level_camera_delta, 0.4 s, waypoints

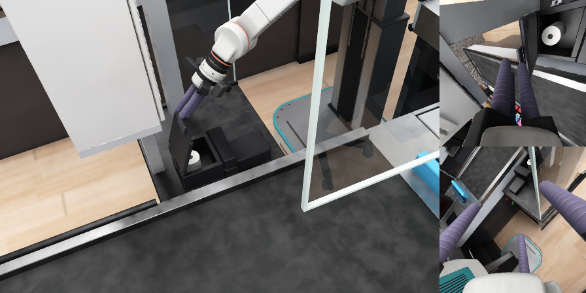R 30 640 1280, -8 60 -80, -96 -27 -10, 116. L -169 803 823, -63 74 -25, 68 68 27, 17. Camera 987, -7 75 65, 100 9 0

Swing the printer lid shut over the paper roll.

R501500500500500500500 L487483494498500504500
